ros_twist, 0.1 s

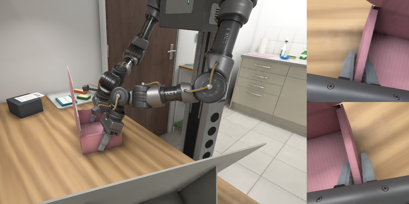R 521 -60 23, 45 -7 -89, -2 -100 6, 15. L 522 169 23, 46 10 -88, 6 -100 -8, 15. Base. Camera 611 764 468, -42 -82 -40, -90 43 6

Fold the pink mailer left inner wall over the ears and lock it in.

right_twist: {linear: {x: 0.000, y: 0.000, z: 0.000}, angular: {x: 0.00, y: 0.00, z: 0.00}}
right_gripper: {position: 0.014}
left_twist: {linear: {x: 0.000, y: -0.005, z: -0.005}, angular: {x: 0.00, y: 0.00, z: 0.00}}
left_gripper: {position: 0.012}
cmd_vel: {linear: {x: 0.000, y: 0.000}, angular: {z: 0.00}}
